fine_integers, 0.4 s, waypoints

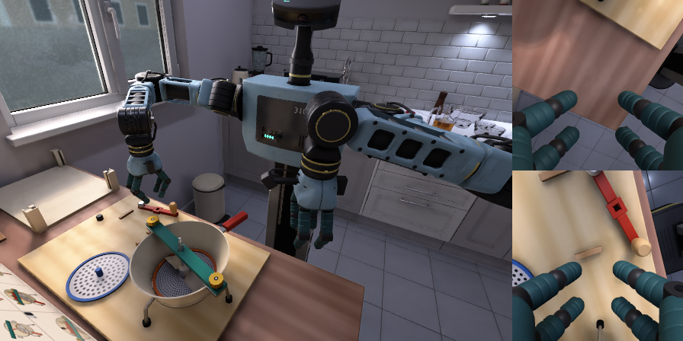R 360 -314 990, 1 1 -100, -93 36 0, 26, tips 18 -21 131, 19 21 131, -19 20 131, -19 -20 131. L 403 152 1095, 0 0 -100, -90 -44 0, 34, tips 19 25 131, 19 -25 131, -19 -25 131, -19 25 131. Base. Camera 751 203 1422, -78 -36 -51, -44 90 4
36030,-31442,99019,-17702,25845,25,2569,1804,-2106,13086,1857,2083,13131,-1857,2048,13062,-1857,-2048,13101,40332,15175,109529,26678,-16586,63,3403,1860,2491,13072,1857,-2532,13101,-1857,-2485,13092,-1857,2473,13105,0,0,0

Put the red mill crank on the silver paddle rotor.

30777,-36657,92388,-24139,20149,-14,2572,1767,-2033,13063,1857,2076,13137,-1857,2071,13063,-1857,-2085,13110,40216,15294,109450,26630,-16664,-81,3421,1923,2518,13140,1857,-2534,13095,-1857,-2522,13070,-1857,2510,13112,4,1,-1
